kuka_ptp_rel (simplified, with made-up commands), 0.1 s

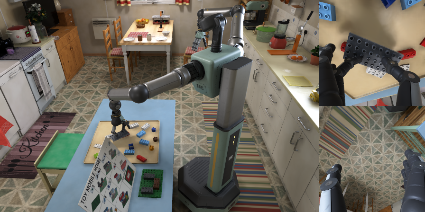R joints -29 138 29 95 -75 40 35, 528 -390 395, 0 0 -100, 0 100 0, 126, tips 0 -75 145, 23 74 147, 0 74 147, -23 74 147. L joints 48 94 -70 96 -66 -1 18, 356 612 80, 1 0 -100, -26 97 0, 39, tips 0 29 145, 23 -80 144, 0 -28 146, -23 -86 142. Torso joints 785. Base. Camera -769 1164 1112, 64 -52 -56, -65 -76 -3

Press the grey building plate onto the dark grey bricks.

L: PTP_REL {A1 -1.17, A2 4.66, A3 -2.81, A4 4.63, A5 4.41, A6 0.27, A7 4.19}
L: GRIP(24.9)
